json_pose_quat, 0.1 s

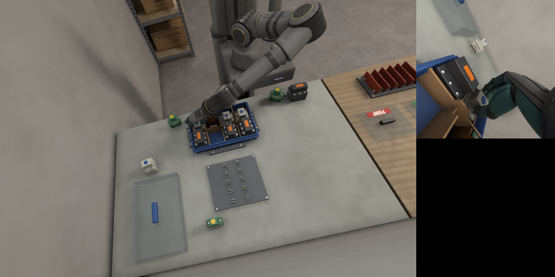R 312 -286 75, -28 -14 -95, 4 -99 13, 28, tips 12 18 105, 17 58 105, 3 59 105. Base. Camera 781 -211 773, -48 -5 -87, 19 97 -17
{"arm": {"position": [0.312, -0.286, 0.075], "rotation": [0.069, 0.987, 0.009, -0.144], "gripper": 0.028, "thumb": [0.012, 0.018, 0.105], "index": [0.017, 0.058, 0.105], "middle": [0.003, 0.059, 0.105]}, "base": [0.000, 0.000, 0.000]}

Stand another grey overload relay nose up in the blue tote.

{"arm": {"position": [0.304, -0.297, 0.102], "rotation": [0.062, 0.988, 0.018, -0.140], "gripper": 0.038, "thumb": [0.013, 0.011, 0.105], "index": [0.017, 0.066, 0.105], "middle": [0.003, 0.066, 0.105]}}
